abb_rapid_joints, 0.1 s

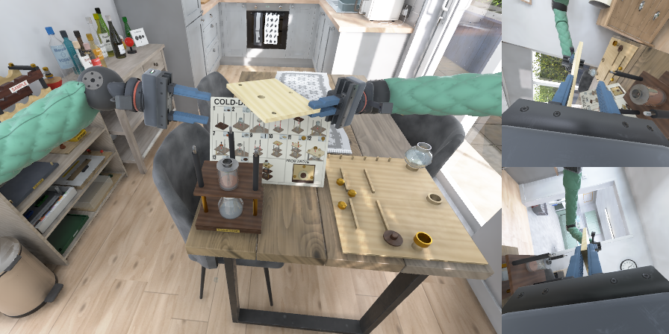R joints 111 61 -124 110 -164 -71 158, 634 -197 384, -40 91 9, 2 -9 100, 10. L joints 59 51 -51 120 130 -48 -133, 640 46 395, -11 -97 -20, -6 21 -98, 44. Torso joints 645. Base. Camera 147 -9 652, 75 -7 -66, -9 -100 0
T_ROB_R: MoveAbsJ [111.0,61.0,-123.5,110.2,-163.7,-71.2,158.1], vmax, fine, tool0;
T_ROB_R: g_MoveTo 9.7;
T_ROB_L: MoveAbsJ [59.4,50.7,-51.4,120.3,129.7,-47.5,-132.5], vmax, fine, tool0;
T_ROB_L: g_MoveTo 44.2;
Set_torso [645.0];
Set_base [0.0,0.0,0.0];

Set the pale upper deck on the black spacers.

T_ROB_R: MoveAbsJ [116.8,55.6,-130.5,107.4,-164.5,-78.3,157.0], vmax, fine, tool0;
T_ROB_R: g_MoveTo 0.3;
T_ROB_L: MoveAbsJ [52.9,47.6,-46.3,118.9,135.7,-47.7,-142.8], vmax, fine, tool0;
